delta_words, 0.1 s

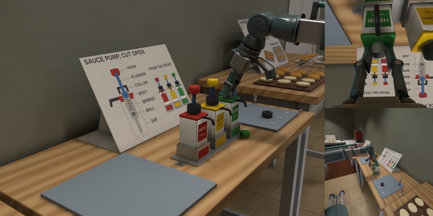R 204 274 1067, -34 90 26, -60 0 -80, 26. Base. Camera 425, 0 29 96, 100 1 0

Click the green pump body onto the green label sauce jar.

R down 13 tipaway 0 close 26 B500500500
